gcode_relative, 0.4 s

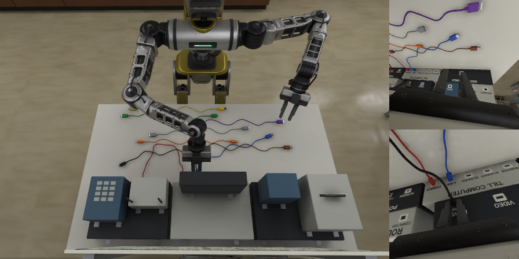R 606 -22 938, 58 0 -82, 1 100 0, 12. L 358 368 979, 56 -20 -80, 35 94 0, 28. Base. Camera 861 -16 1864, -44 -2 -90, -2 100 -1

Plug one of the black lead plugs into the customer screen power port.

T1 G91 G1 X8.4 Y0.3 Z0.5 A-0.1 B-0.5 C0.0 S0.0
M100 (base) -0.3 0.0 0.0
